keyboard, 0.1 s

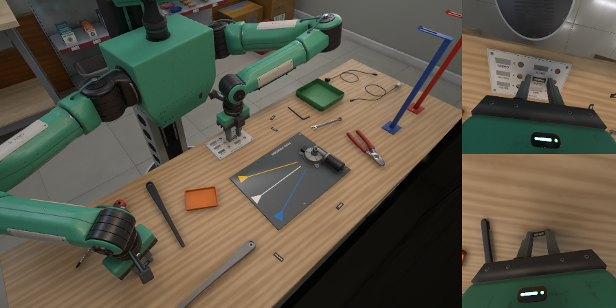R -239 682 203, 1 100 0, -59 0 -81, 27. L -2 678 657, 0 100 0, 78 0 62, 34. Base. Camera 694, -1 77 64, 100 2 0

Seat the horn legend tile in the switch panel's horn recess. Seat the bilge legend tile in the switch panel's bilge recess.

R> x6 L> a2
